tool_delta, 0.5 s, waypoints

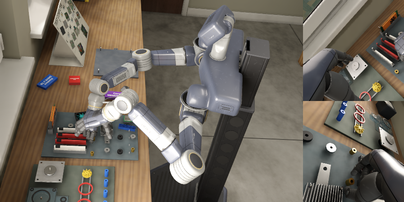R -122 1268 1154, 0 100 0, -22 0 -98, 15, tips 15 26 124, 15 68 125, 7 43 74, -10 40 66, -22 39 60. L -98 1046 978, 0 100 0, 98 0 -20, 96, tips 15 12 123, 21 -106 124, 4 -106 125, -13 -107 122, -28 -104 102. Base. Camera 1293, 7 66 75, 99 -11 0

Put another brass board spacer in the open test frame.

R500500502500500500497t500504500i500496500m500501499l500500500 B500500500
